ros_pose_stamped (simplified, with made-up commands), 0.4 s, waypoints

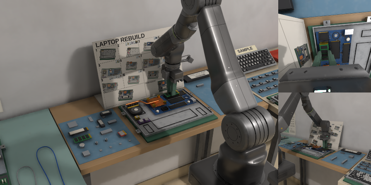R 585 -60 41, -1 0 -100, -100 -1 1, 21. Base. Camera -507 653 835, 76 -38 -52, -45 -89 -1
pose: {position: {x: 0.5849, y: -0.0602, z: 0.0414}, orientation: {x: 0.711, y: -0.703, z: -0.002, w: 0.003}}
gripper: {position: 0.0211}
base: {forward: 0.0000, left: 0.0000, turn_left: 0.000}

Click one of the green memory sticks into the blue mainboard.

pose: {position: {x: 0.5847, y: -0.0598, z: 0.0389}, orientation: {x: 0.711, y: -0.703, z: -0.001, w: 0.003}}
gripper: {position: 0.0000}
base: {forward: -0.0001, left: 0.0000, turn_left: 0.000}
